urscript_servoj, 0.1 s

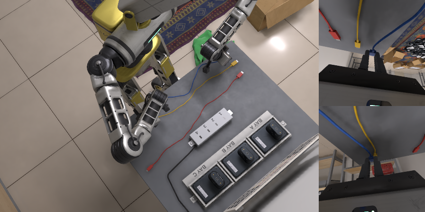R joints 91 36 -133 137 -105 93 29, 202 -265 44, -15 -57 -81, 97 -25 0, 12. L joints 86 40 -121 129 -120 101 -7, 305 253 45, 13 55 -83, -97 23 0, 16. Torso joints 435. Base. Camera 570 -478 1446, -24 24 -94, 79 61 -5
servoj([1.5851, 0.6368, -2.3261, 2.3894, -1.8253, 1.6244, 0.4989]) # right
rq_move(228) # right
servoj([1.4952, 0.6941, -2.1193, 2.2582, -2.0920, 1.7576, -0.1208]) # left
rq_move(218) # left
set_torso([0.435])
set_base([0.000, 0.000, 0.0000])

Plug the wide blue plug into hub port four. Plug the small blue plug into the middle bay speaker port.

servoj([1.7148, 0.8431, -2.2234, 2.3791, -1.8000, 1.5648, 0.2167]) # right
rq_move(255) # right
servoj([1.5290, 0.7016, -1.9718, 2.2480, -1.9510, 1.6446, -0.1997]) # left
rq_move(255) # left
set_torso([0.432])
set_base([0.000, 0.000, 0.0001])
